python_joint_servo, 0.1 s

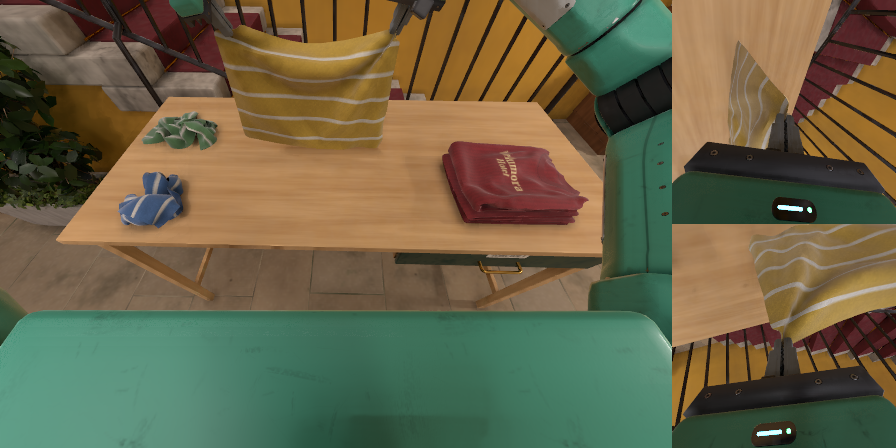R joints 98 30 -71 83 72 -84 52, 755 -131 1201, 57 16 -81, -4 99 16, 2. L joints 127 40 -116 85 102 -59 -48, 751 243 1200, 56 -17 -81, 82 4 56, 2. Torso joints 606. Base. Head 0 57. Camera 126 1 1383, 54 0 -84, 0 -100 0
right.servo_j([1.716, 0.519, -1.247, 1.445, 1.265, -1.474, 0.907])
right.gripper.move(0.002)
left.servo_j([2.210, 0.706, -2.020, 1.486, 1.775, -1.029, -0.832])
left.gripper.move(0.002)
torso.move(0.606)
base.move(0.000, 0.000, 0.000)
head.move(0.002, 1.001)

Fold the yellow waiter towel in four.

right.servo_j([1.716, 0.519, -1.247, 1.445, 1.265, -1.474, 0.909])
right.gripper.move(0.000)
left.servo_j([2.211, 0.707, -2.020, 1.487, 1.774, -1.028, -0.830])
head.move(0.002, 0.999)
